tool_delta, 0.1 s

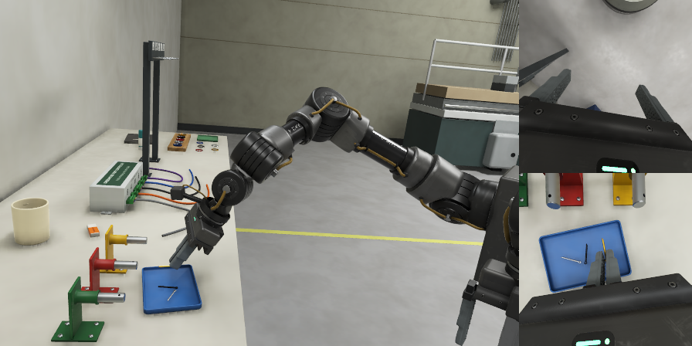R -141 431 779, -53 85 -2, -26 -14 96, 5. L 375 361 463, 0 100 0, 77 0 -64, 110. Camera 1278, 2 27 96, 100 -9 0

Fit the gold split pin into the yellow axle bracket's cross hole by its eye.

R513514492495504459495 L500500500
